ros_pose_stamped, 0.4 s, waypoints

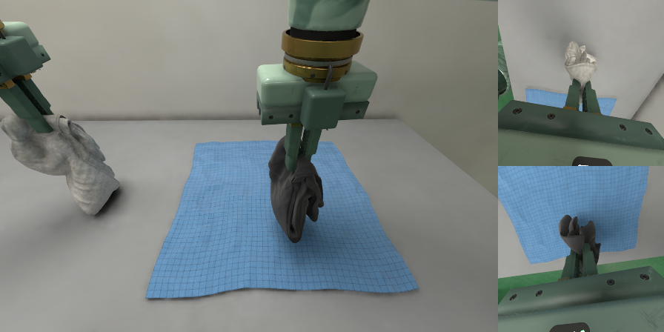R 497 -67 321, 4 -2 -100, 9 -100 2, 8. L 563 320 345, 9 0 -100, 100 -1 9, 7. Base. Head 0 40. Camera 275 1 498, 76 0 -64, 0 -100 0
right_pose: {position: {x: 0.4972, y: -0.0675, z: 0.3211}, orientation: {x: 0.999, y: 0.043, z: 0.020, w: 0.011}}
right_gripper: {position: 0.0081}
left_pose: {position: {x: 0.5627, y: 0.3201, z: 0.3454}, orientation: {x: 0.711, y: 0.702, z: 0.032, w: 0.030}}
left_gripper: {position: 0.0070}
base: {forward: 0.0000, left: 0.0000, turn_left: 0.000}
head: {pan: -0.001, tilt: 0.700}

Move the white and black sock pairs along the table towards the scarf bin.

right_pose: {position: {x: 0.4972, y: -0.0678, z: 0.3211}, orientation: {x: 0.999, y: 0.044, z: 0.020, w: 0.010}}
right_gripper: {position: 0.0047}
left_pose: {position: {x: 0.5627, y: 0.3197, z: 0.3457}, orientation: {x: 0.710, y: 0.703, z: 0.032, w: 0.030}}
left_gripper: {position: 0.0001}
base: {forward: -0.0011, left: -0.0101, turn_left: 0.000}
